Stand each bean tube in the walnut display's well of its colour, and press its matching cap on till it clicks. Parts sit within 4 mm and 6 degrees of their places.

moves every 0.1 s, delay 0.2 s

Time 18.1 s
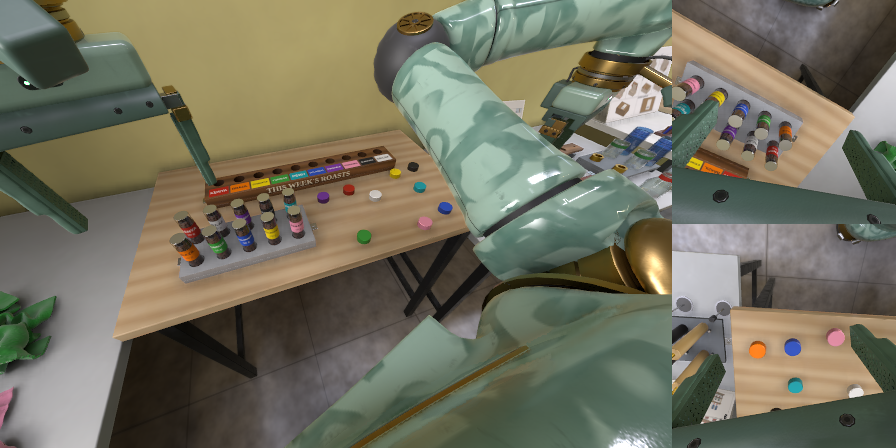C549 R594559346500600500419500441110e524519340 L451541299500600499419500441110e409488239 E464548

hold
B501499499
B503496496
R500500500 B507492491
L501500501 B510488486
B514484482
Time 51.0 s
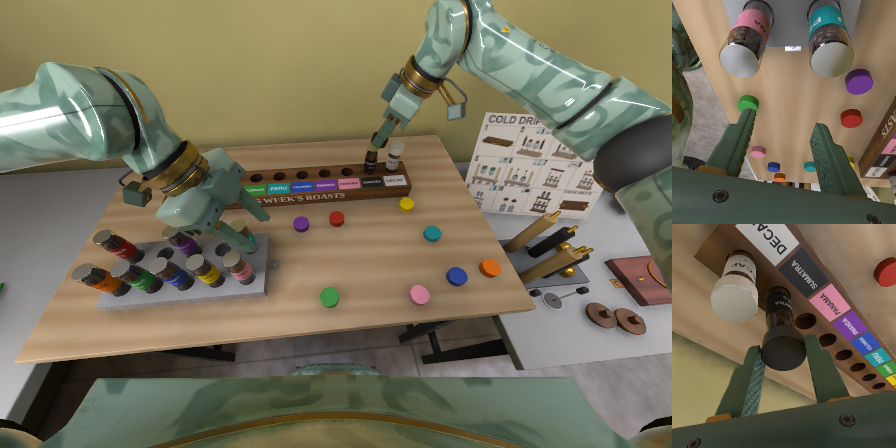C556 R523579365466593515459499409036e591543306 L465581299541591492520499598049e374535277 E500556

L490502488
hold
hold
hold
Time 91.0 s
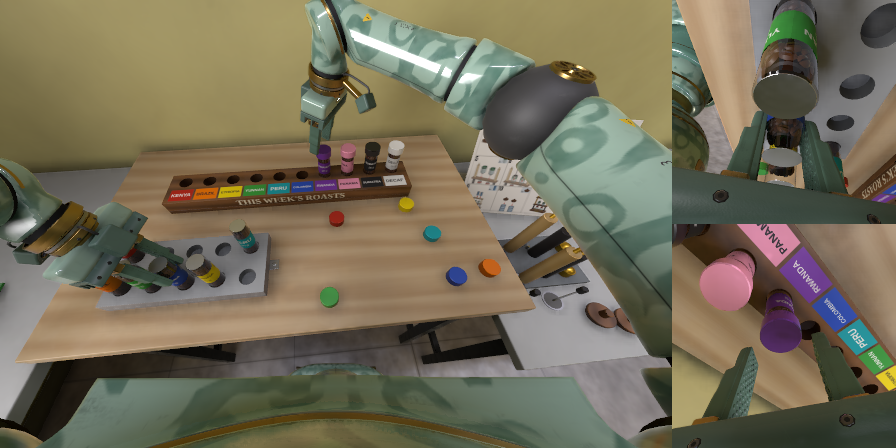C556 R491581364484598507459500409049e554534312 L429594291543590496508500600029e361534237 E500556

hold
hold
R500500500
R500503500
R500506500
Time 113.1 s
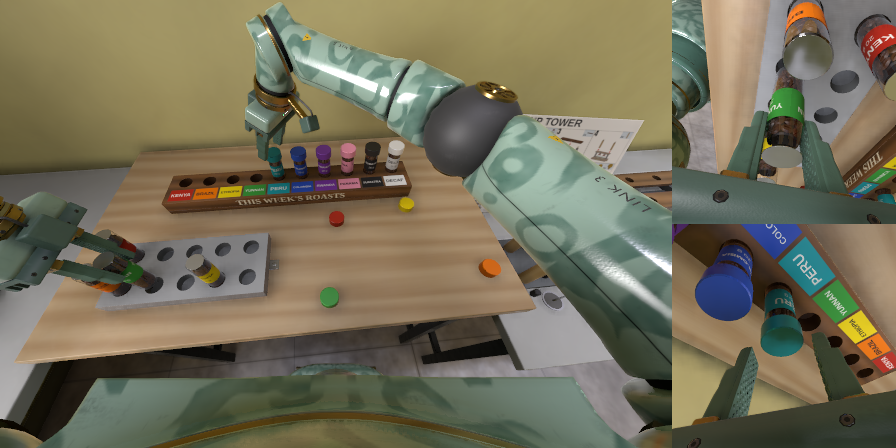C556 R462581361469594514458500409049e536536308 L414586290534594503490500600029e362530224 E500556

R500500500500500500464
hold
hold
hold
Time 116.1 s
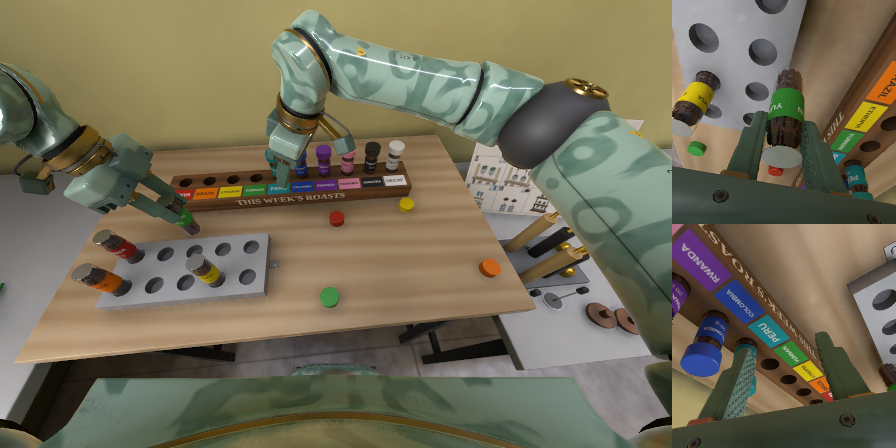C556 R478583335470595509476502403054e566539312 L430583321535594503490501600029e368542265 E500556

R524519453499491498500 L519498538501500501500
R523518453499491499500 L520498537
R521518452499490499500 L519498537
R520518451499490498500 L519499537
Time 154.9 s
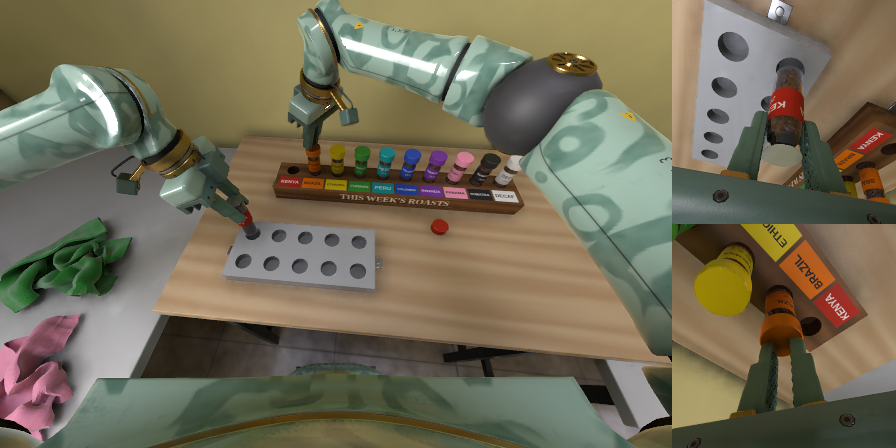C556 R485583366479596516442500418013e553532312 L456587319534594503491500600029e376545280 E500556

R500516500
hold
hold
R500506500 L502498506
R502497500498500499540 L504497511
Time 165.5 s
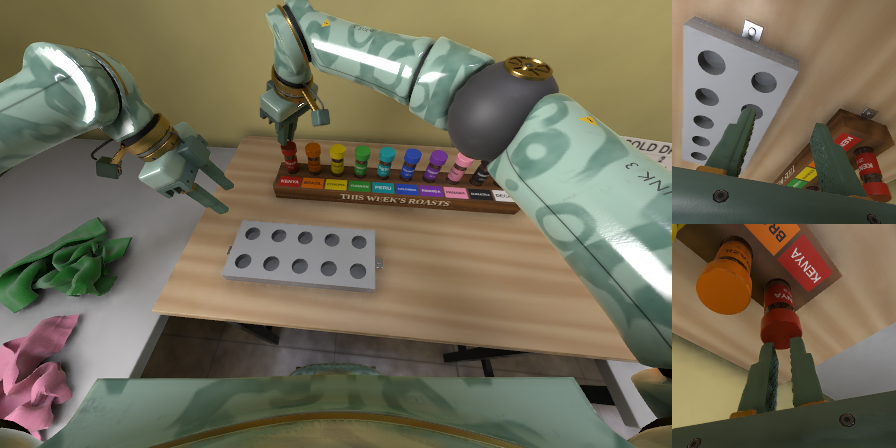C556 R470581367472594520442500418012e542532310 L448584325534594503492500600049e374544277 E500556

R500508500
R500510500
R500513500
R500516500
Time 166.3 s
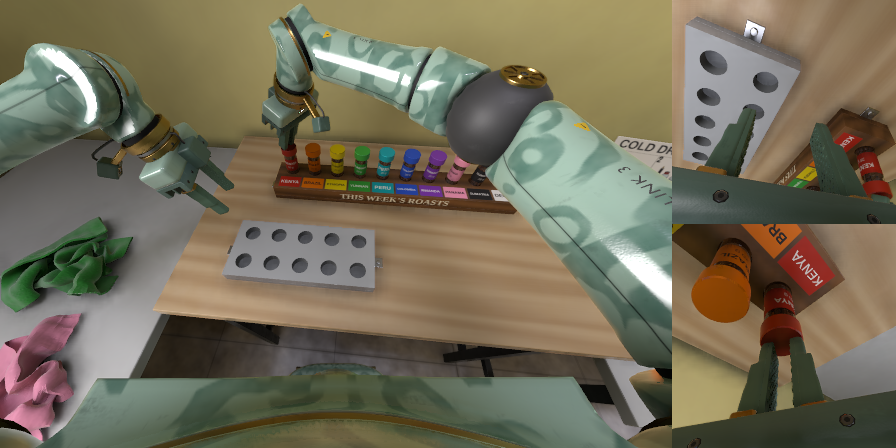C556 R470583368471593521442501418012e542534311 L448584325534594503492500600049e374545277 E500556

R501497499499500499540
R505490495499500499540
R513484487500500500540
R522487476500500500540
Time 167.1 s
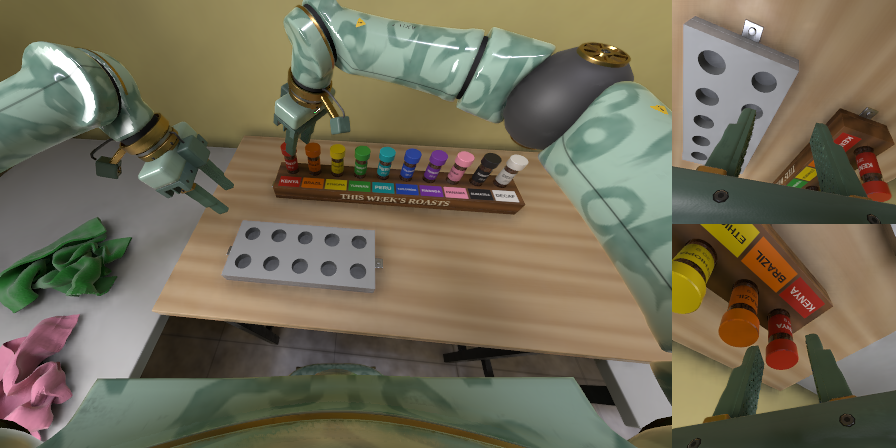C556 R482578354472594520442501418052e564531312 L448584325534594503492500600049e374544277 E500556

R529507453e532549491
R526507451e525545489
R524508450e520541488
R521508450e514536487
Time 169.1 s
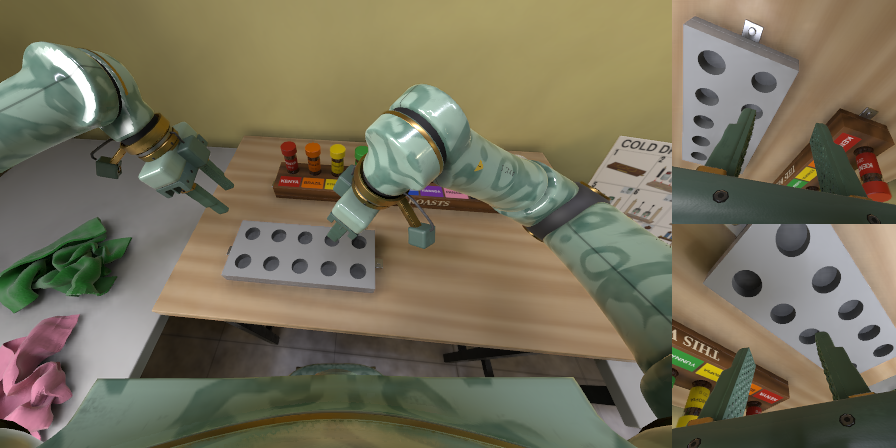C556 R503584311472594520442500418054e583566303 L448584325534594503492500600049e374544277 E500556

done
